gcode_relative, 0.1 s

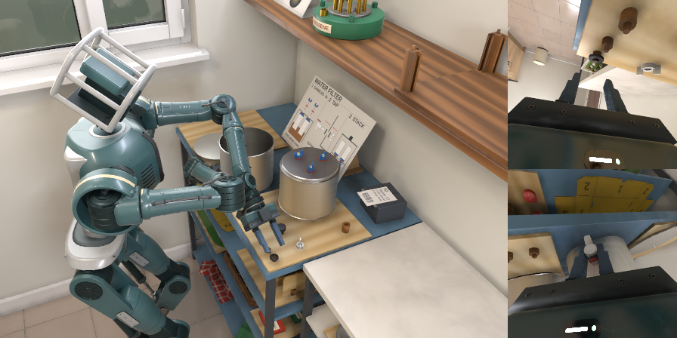R 337 182 52, 38 53 -76, -68 71 15, 19. L 491 -155 70, 38 -68 -63, 87 49 0, 44. Base. Camera 340 -1174 1108, 7 81 -59, 100 -9 0

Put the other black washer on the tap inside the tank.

T1 G91 G1 X3.2 Y2.5 Z0.1 A0.0 B0.0 C0.0 S0.0
T2 G91 G1 X0.5 Y-1.5 Z-6.9 A0.0 B-0.1 C0.4 S40.0
